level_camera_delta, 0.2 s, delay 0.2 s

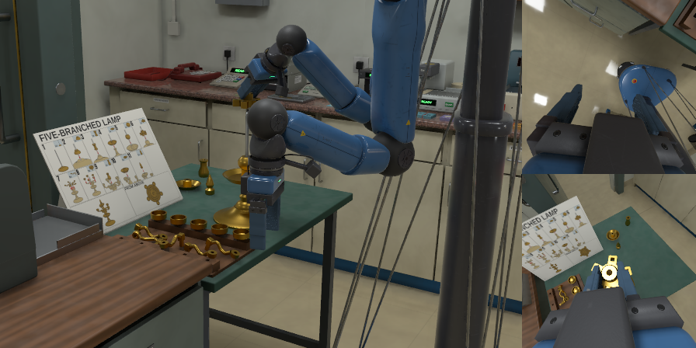R -28 315 1831, -47 67 57, 77 1 63, 30. L 17 487 1246, 0 100 0, 26 0 96, 94. Base. Camera 673, 1 28 96, 100 -2 0

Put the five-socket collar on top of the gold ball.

R500507499500500500470 L500500500 B500500500
